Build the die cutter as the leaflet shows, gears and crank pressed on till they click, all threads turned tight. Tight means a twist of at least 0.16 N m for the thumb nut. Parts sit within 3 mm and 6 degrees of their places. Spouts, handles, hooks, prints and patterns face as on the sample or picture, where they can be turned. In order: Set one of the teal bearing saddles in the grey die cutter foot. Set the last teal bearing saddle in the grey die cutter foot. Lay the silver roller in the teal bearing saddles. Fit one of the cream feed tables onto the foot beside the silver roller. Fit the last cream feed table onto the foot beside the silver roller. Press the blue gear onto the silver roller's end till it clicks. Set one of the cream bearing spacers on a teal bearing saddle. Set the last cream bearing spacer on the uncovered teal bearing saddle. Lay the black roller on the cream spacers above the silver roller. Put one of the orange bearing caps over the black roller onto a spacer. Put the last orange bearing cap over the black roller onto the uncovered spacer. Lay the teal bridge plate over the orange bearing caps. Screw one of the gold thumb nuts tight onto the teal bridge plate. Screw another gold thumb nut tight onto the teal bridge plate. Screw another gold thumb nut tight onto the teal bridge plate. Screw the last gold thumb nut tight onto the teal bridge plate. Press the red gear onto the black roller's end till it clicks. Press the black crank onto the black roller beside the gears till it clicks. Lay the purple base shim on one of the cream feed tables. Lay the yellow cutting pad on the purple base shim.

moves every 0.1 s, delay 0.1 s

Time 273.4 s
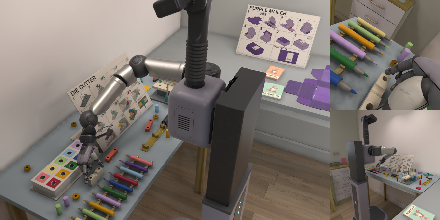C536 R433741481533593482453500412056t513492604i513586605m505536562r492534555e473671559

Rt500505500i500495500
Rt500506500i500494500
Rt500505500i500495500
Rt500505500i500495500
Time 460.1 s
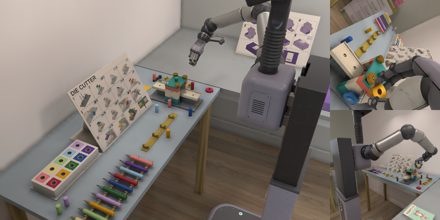C536 R535708636475597495451483415017t513523604i520552605m505554605r492536546e604636615

Re524532509
Re520533508
Re517532507
Re514530505
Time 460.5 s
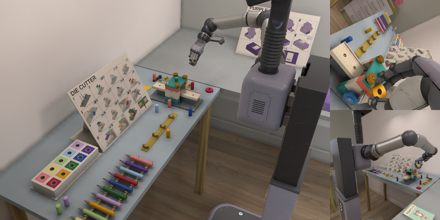C536 R535708635475597495451483415017t513523604i520552605m505554605r492536546e612646619

Re511528504
Re508525503
Re506521502
Rt502517495i498490497e504519502
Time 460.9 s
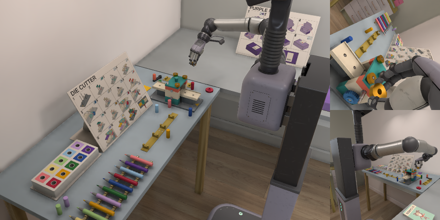C536 R535708636475597495450483415017t513523604i520552605m505554605r492536546e616656620

Re504517501
Re502516502
hold
Re502511501
